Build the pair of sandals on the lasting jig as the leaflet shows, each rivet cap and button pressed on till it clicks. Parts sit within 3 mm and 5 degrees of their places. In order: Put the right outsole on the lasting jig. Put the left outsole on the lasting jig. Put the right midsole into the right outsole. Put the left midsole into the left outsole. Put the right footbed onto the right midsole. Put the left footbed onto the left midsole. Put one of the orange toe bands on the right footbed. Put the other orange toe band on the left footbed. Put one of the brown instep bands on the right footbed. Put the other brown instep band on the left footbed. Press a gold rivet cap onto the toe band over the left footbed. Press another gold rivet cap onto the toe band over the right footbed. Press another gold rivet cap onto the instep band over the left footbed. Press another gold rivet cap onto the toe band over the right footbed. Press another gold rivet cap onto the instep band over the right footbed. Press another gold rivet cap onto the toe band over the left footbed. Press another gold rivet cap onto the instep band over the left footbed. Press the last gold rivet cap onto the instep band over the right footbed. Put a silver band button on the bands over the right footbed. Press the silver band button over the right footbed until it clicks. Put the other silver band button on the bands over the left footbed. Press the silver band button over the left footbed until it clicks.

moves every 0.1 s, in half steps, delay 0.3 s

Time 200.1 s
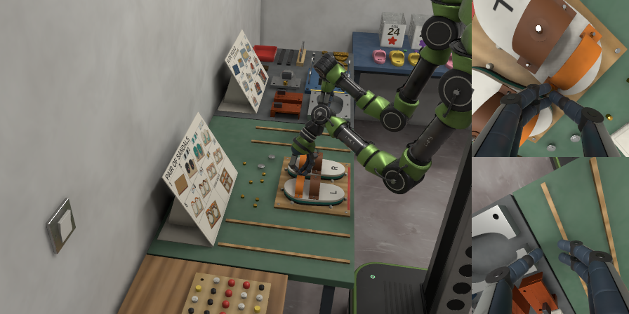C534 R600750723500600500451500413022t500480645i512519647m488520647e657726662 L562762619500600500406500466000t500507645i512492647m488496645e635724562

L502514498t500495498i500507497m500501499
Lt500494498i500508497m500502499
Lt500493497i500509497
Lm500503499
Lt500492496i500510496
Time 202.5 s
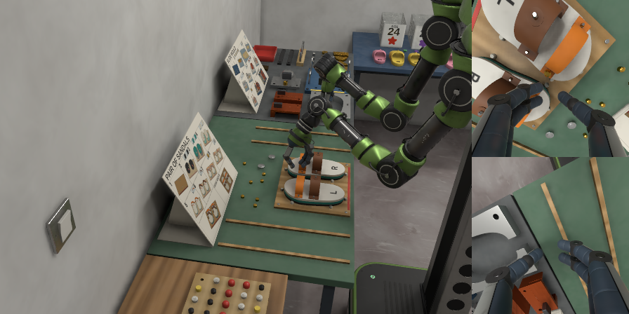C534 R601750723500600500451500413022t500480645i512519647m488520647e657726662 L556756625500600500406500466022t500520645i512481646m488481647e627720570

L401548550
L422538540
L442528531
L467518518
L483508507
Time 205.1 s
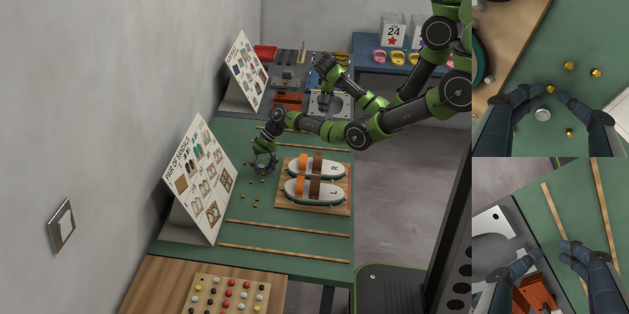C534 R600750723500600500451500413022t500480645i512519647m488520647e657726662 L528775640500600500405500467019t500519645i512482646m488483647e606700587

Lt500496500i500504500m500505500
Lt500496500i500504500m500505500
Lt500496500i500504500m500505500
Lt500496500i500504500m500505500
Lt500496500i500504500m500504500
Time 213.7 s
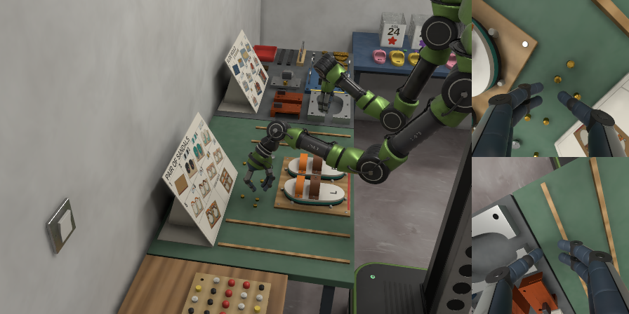C534 R600750723500600500451500413022t500480645i512519647m488520647e657726662 L521769602501600500405501468022t500520645i512481647m488481646e613715564

hold
L502498498
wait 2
L502512500
L504524499
L504530499
L504528499
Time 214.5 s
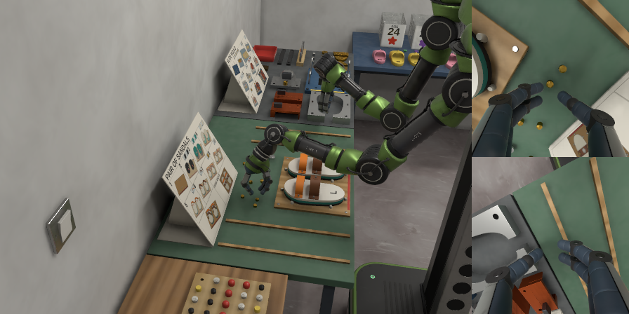C534 R600750723500600500451500413022t500480645i512519647m488520647e657726662 L520769600500600500405500468022t500520645i512481647m488481646e612715564

L502518500
hold
hold
L502500498
hold
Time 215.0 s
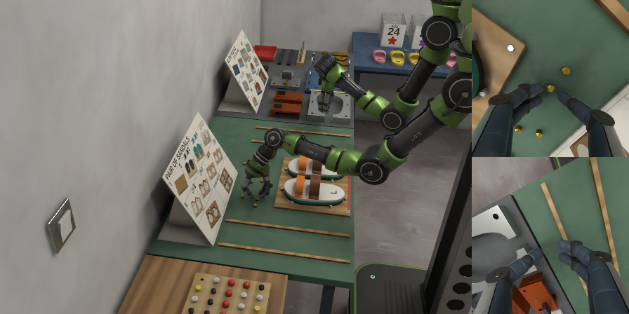C534 R600750723500600500451500413022t500480645i512519647m488520647e657726662 L521774601500600500405500467022t500520645i512481647m488481646e613715564

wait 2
Lt500496500i500504500m500503500
Lt500495500i500505500m500504500
Li500505500m500504500
Lt500495500i500505500m500504500
Lt500495500i500505500m500504500
Lt500495500i500505500m500504500
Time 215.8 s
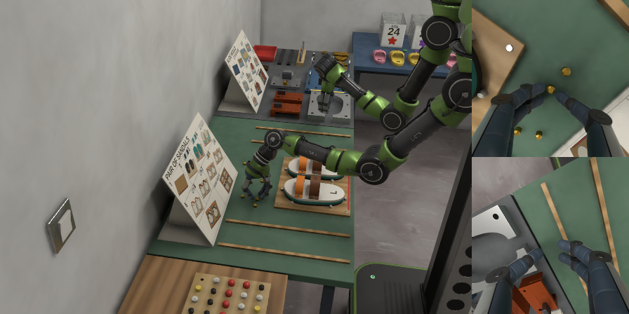C534 R600750723500600500451500413022t500480645i512519647m488520647e657726662 L521775601500600500405500468015t500516645i512484647m488483646e613715564

Lt500495500i500505500m500504500
Lt500495500i500505500m500504500
Lt500500499i500501500m500504500
Lt500501500m500504500
Lm500505500
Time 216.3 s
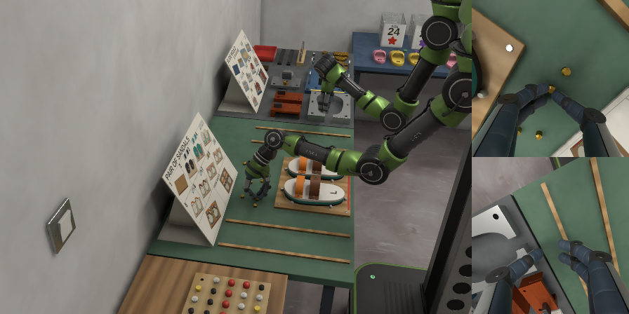C534 R600750723500600500451500413022t500480645i512519647m488520647e657726662 L521775601500600500405500468003t500510646i512490647m488489646e613715564

Li500502499m500502500
Lt500496498i500505498m500502499
Lt500494498i500506498
Lm500502499
hold
Li500505499
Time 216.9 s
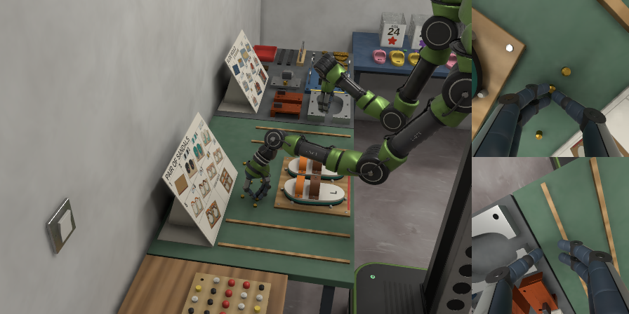C534 R600750723500600500451500413022t500480645i512519647m488520647e657726662 L521775601500600500405500468001t500510645i512491647m488494646e613715564

Lt500497499
hold
Li500505498
Lt500496498m500501499
L502498498m500502499
L502488498
L504476499t500494497i500507497m500502499
L513458502m500503499
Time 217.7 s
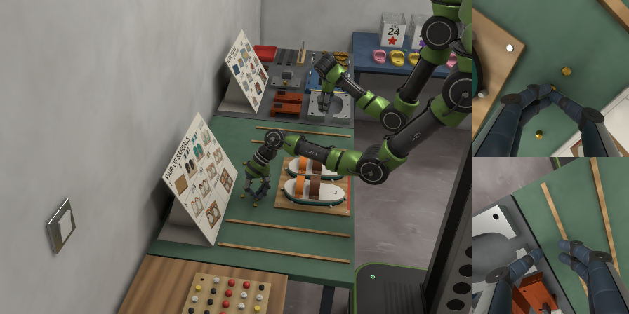C534 R600750723500600500451500413022t500480645i512519647m488520647e657726662 L521775601500600500405500467000t500507645i512493647m488496645e613715564

L526444508t500493497i500508497
L552434517t500492497m500504499
L580428526t500491496i500509496m500504498
L606424534
L625424539
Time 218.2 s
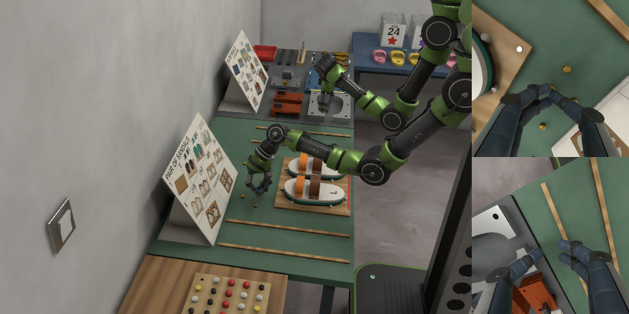C534 R600750723500600500451500413022t500480645i512519647m488520647e657726662 L524767602500600500405500467000t500507644i512493647m488497645e615717563

L636428543500502500500
L644436544
L649450540
L650466534
L639490526
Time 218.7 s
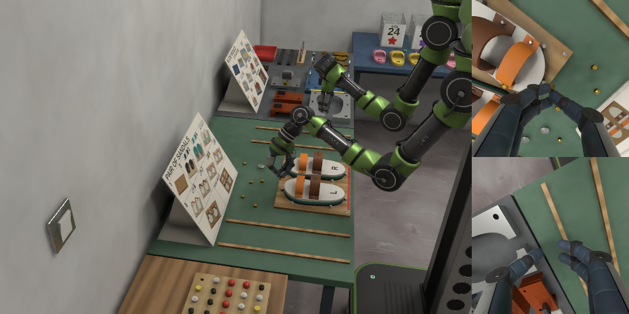C534 R600750723500600500451500413022t500480645i512519647m488520647e657726662 L547752609499600500405499468000t500506644i512492647m488498644e628722562

L619514516
L583534508
L549542501
L524534498
hold
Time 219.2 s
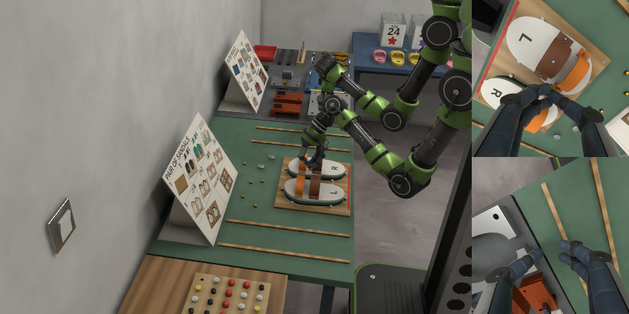C534 R601750723500600500451500413022t500480645i512519647m488520647e657726662 L571750614499600500405499468000t500506644i512492647m488498644e639726559

hold
L502502500
hold
hold
hold
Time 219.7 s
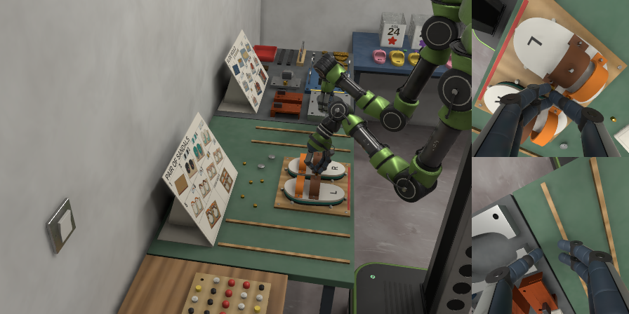C534 R600750723500600500451500413022t500480645i512519647m488520647e657726662 L576755614500600500405500468000t500506644i512492647m488498644e643727555

hold
L502502498
L500508500
L500512500
L500514500
L500514500
L500514500
L500512500
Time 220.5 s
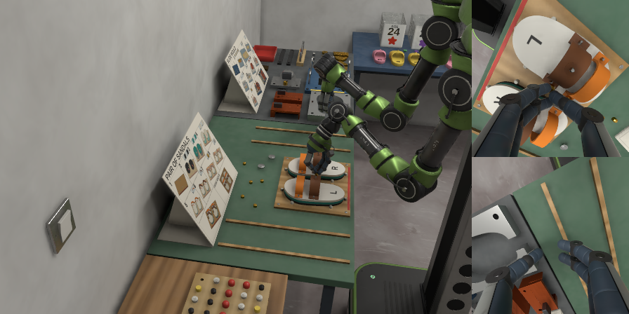C534 R600750723500600500451500413022t500480645i512519647m488520647e657726662 L575757615500600500405500468000t500506644i512492647m488498644e643727555

L502512500
L502514498
L502514498
L502514498
L502514498
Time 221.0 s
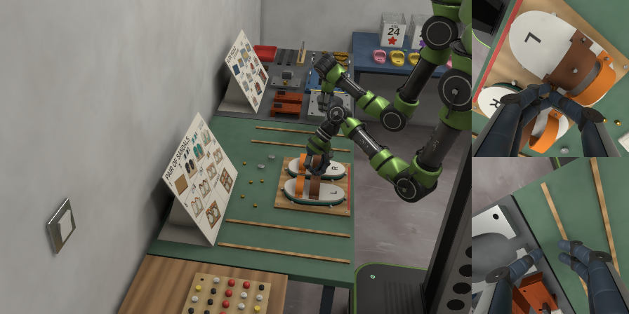C534 R600750723500600500451500413022t500480645i512519647m488520647e657726662 L575759615500600500405500468000t500506644i512492647m488498644e643727555

L502514498
L502514498
L502514498
L502514498
L502514498
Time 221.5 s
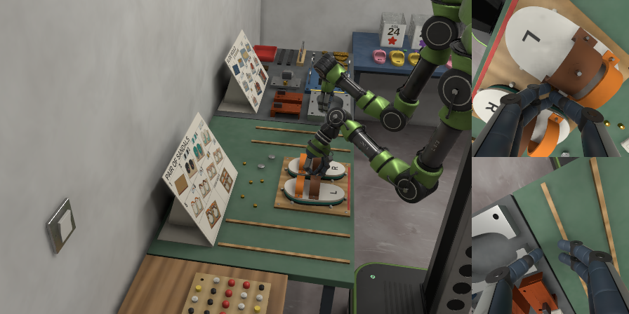C534 R600750723500600500451500413022t500480645i512519647m488520647e657726662 L575763615500600500405500468000t500506644i512492647m488498644e644727554

L502514498
L502514498
hold
hold
hold
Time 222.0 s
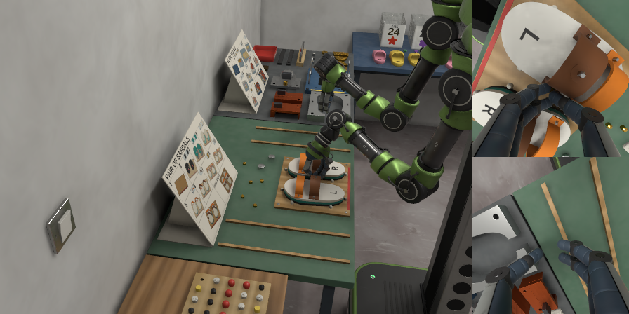C534 R601750723500600500451500413022t500480645i512519647m488520647e657726662 L575764615500600500405500468000t500506644i512492647m488498644e644727554

L502508500t500494497i500508497m500501499
R497498494 L504504501t500502500i500500499m500494501
R483502475500492500500 L505500503t500511501i500492500m500486502
R465506449500484500500 L503496504t500514501i500488500m500484502
R443512421500474500500 L503488504t500514502i500487502
R429514399500468500500 L503478504t500508501i500492501
R418516383500464500500 L502470502t500502500i500497500
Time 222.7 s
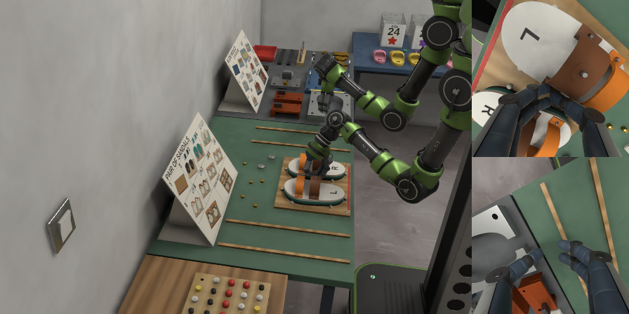C534 R600750723500600500451500413022t500480645i512519647m488520647e657726662 L575765615500600500405500468000t500508644i512492645m488493645e644728554

R411518374500460500500 L502464500
R406520370500458500500 L502458500t500499500i500501500
R406520369500458502500 L502452498
R405520367500458502500 L500440486
R405520367498458502500 L498430466
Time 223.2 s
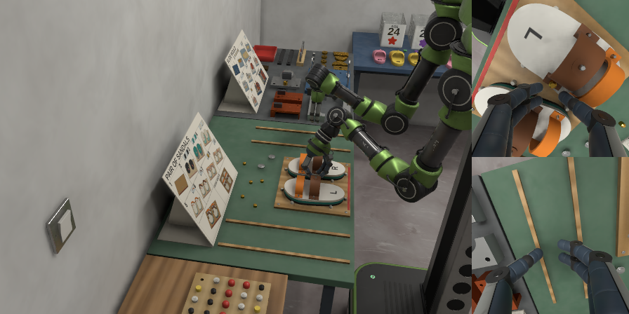C534 R585753704501600500471500404022t500480645i512519647m488520647e655726657 L575761616500600500405500468023t500521645i512480646m488481646e643727555

R405520367498458502500 L494424430
R406520368498458500500 L490426396
R405520367498458500500 L487432368498498500500
R405520367498458500500 L484438353
R406520368498458502500 L482444343
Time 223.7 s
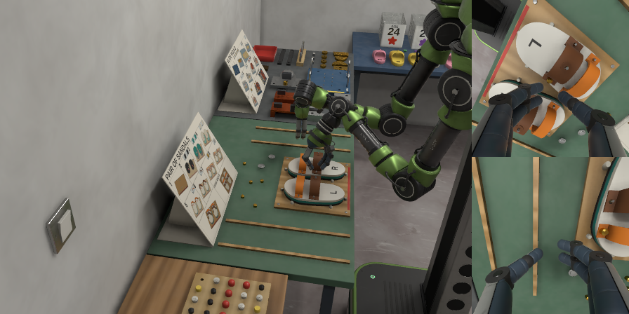C534 R566758679501600501500501400022t500480645i512519647m488520647e648725651 L575749612500600501405500468023t500520645i512481647m488481646e642727556

R406520368498458502500 L482448341
R406522370498458502500 L483450338
R406522372498458502500 L483450338
R415522385498462502500 L483450338
R425522400498468502500 L484452342
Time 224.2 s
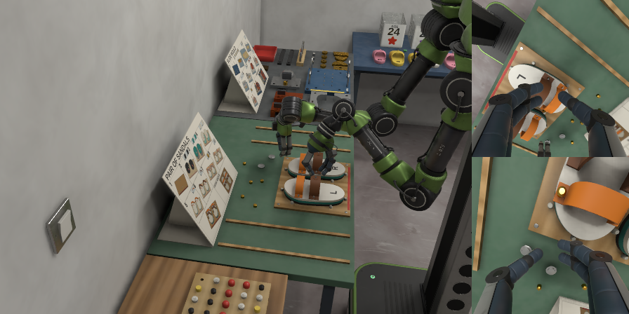C534 R544763650501600500531500405022t500480645i512519647m488520647e632718642 L570736581500600500405500468022t500520645i512481647m488481646e646729545

R441522421498474502500 L486456354
R455518441500480502500 L487460370
R473512464 L490468396
L492474422498498500500
L498484452
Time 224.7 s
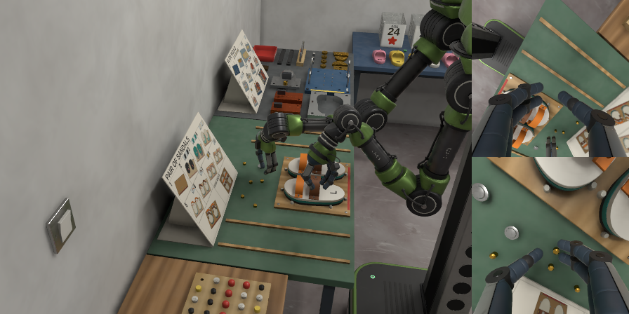C534 R529767631501600500551500414022t500480645i512519647m488520647e622711635 L566727552500600501405500468022t500520645i512481647m488481646e646729542

hold
hold
R503498504498500500500
hold
hold
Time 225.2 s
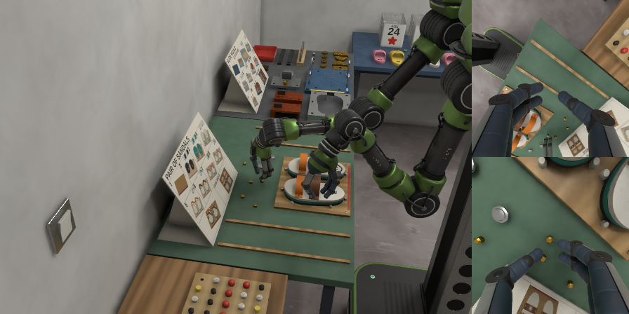C534 R525769626500600501556501417022t500480645i512519647m488520647e618708633 L564723537500600500406500467022t500520645i512481647m488481646e642728540

hold
hold
L502498502
R502498502 L503498504
R503498504 L503498506
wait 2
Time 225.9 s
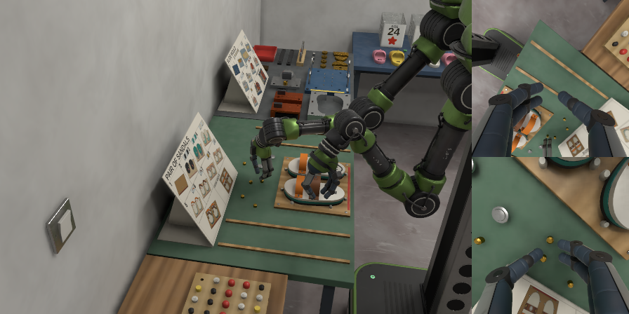C534 R525769626500600500556500417022t500480645i512519647m488520647e619708633 L564723537500600500406500467022t500520645i512481647m488481646e642728540

L502498502
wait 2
R502514502
R502528500
R502534500
R502530500
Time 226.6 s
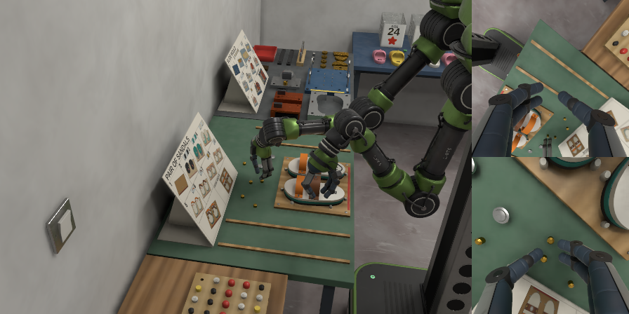C534 R525769627500600500556500417022t500480645i512519647m488520647e619708633 L564723537500600500406500467022t500520645i512481647m488481646e642728540

R502520502
R502510502
hold
hold
hold
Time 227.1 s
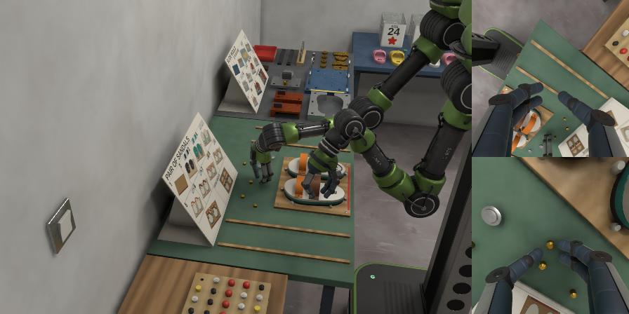C534 R525775627500600500556500417022t500480645i512519647m488520647e618707633 L564723537500600500406500467022t500520645i512481647m488481646e642728540

hold
hold
Rt500504501i500494500m500494500
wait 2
Rt500506500i500494500m500494500
Rt500506500i500494500m500494500
Rt500506500i500494500m500494500
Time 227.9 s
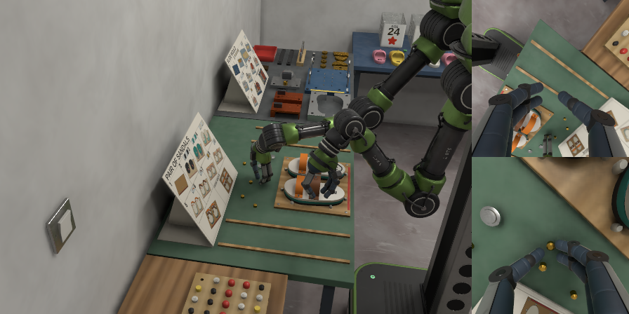C534 R525775627500600500556500417015t500483646i512515647m488515647e618707633 L564723537500600500406500467022t500520645i512481647m488481646e642728540

Rt500506500i500494500m500494500
Rt500502499i500498499m500497499
Rt500505498i500496498m500497499
Rt500505497i500495497m500497498
Rt500506498i500494498m500497499
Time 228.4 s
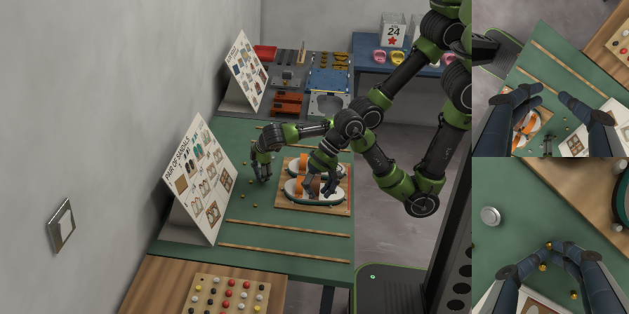C534 R525775627500600500556500417002t500489646i512509648m488508647e618707633 L564723537500600500406500467022t500520645i512481647m488481646e642728540

hold
hold
R502490502t500504498
R504478501t500505498i500494498m500498499
R511462502500498502500t500506498m500497499
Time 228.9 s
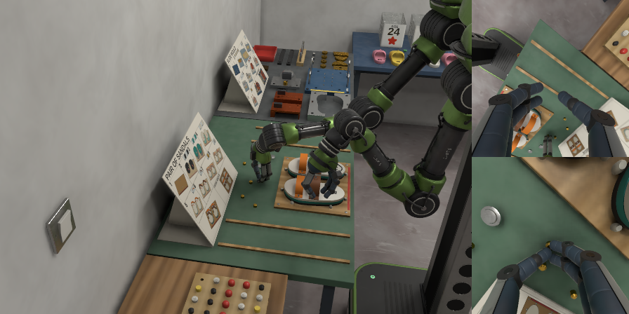C534 R525775627500600500556500417000t500493645i512507647m488504646e618707633 L564723537500600500406500467022t500520645i512481647m488481646e642728540

R523452502500496502500t500506497i500493497m500496498
R545442502500492500500t500507497i500492497
R567436502500488500500t500508496i500491496m500496498
R594432506500482500500m500496498
R615432506500478500500
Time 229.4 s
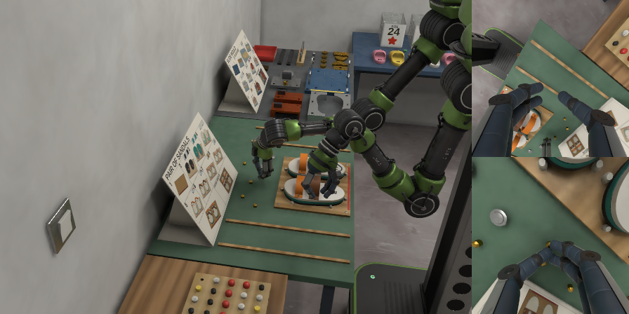C534 R527769627499600500557501418000t500494644i512508647m488503645e620709633 L564723537500600500406500467022t500520645i512481647m488481646e642728540

R627434508500476500500m500496498
R631440507500476498500
R625456506500478498500
R609476507500480498500
R578502504
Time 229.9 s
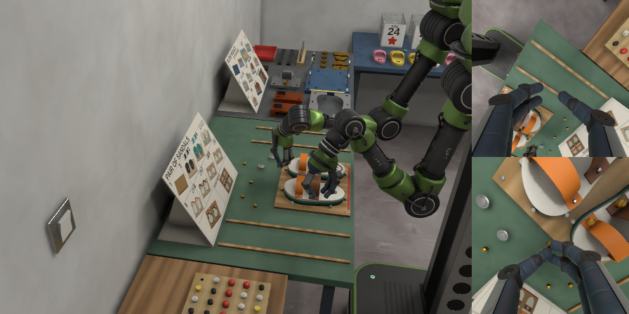C534 R546756627499600500567501425000t500494644i512508647m488503645e637720637 L564723537500600500406500467022t500520645i512481647m488481646e642728540

R545522502
R522524500
hold
hold
hold
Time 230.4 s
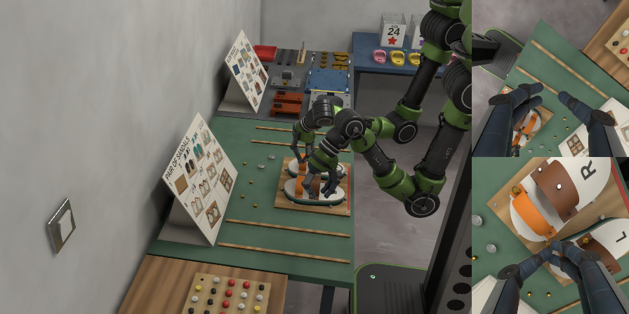C534 R563754628499600500574500433000t500494644i512508647m488503645e654726640 L564723537500600500406500467022t500520645i512481647m488481646e642728540

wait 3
R500500502
R503504504500498500500
R503508504
R505512503
R503512504
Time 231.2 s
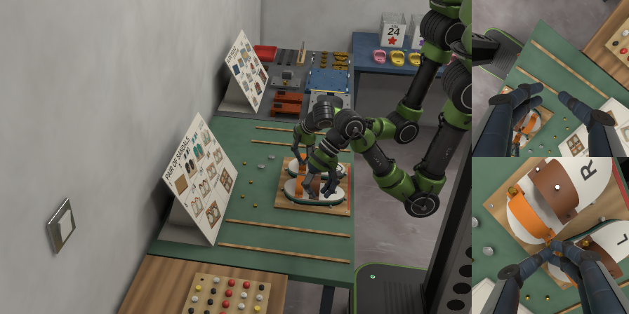C534 R564756628500600500574500433000t500494644i512508647m488503645e655727641 L564723537500600500406500467022t500520645i512481647m488481646e642728540

R503514506
R503514506
R505514503
R504514501
R502514502
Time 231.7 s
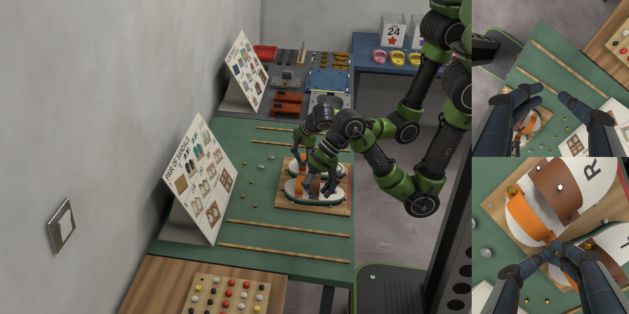C534 R564758628500600500575500433000t500494644i512508647m488503645e656727641 L564723537500600500406500467022t500520645i512481647m488481646e642728540

R502514502
R502512502
R502512500
R502512500
R502514500
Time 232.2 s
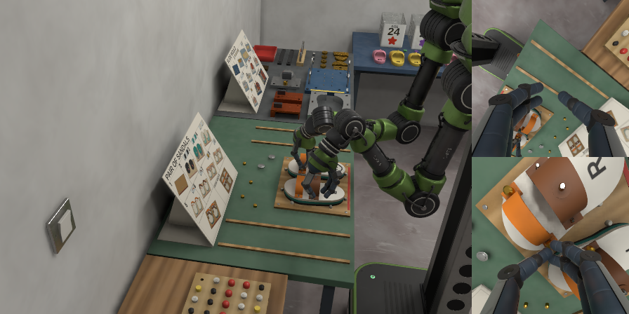C534 R564761629500600500575500433000t500494644i512508647m488503645e657727642 L564723537500600500406500467022t500520645i512481647m488481646e642728540

R502514500
R502514502
R502512502
R502512502
hold
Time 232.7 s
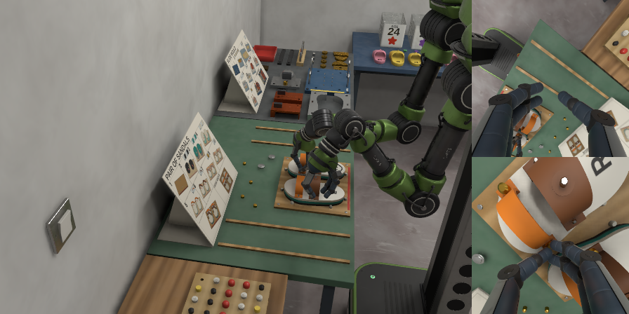C534 R564764629500600500575500433000t500494644i512508647m488503645e658727642 L564723537500600500406500467022t500520645i512481647m488481646e642728540

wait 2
R502506500t500506497i500492497m500498499
R502502498t500498500i500500499m500505501
R501500496t500489501i500508500m500514502
R501496494t500486501i500511500m500515501
R501490494t500485501i500513501m500513501
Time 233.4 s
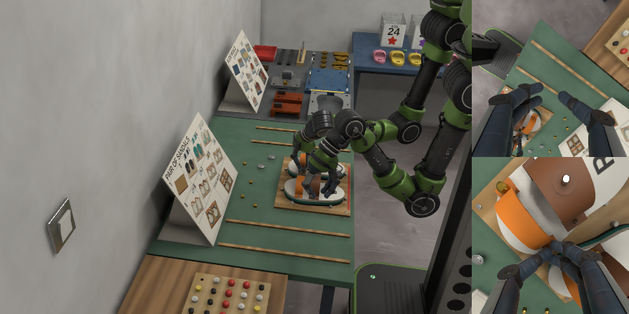C534 R564765629500600500575500433000t500494644i512508647m488503645e658727642 L564723537500600500406500467022t500520645i512481647m488481646e642728540

R501480496t500492501i500508501
R502472498t500498500i500503500
R502468498
R502464498t500501500i500499500
R500462500
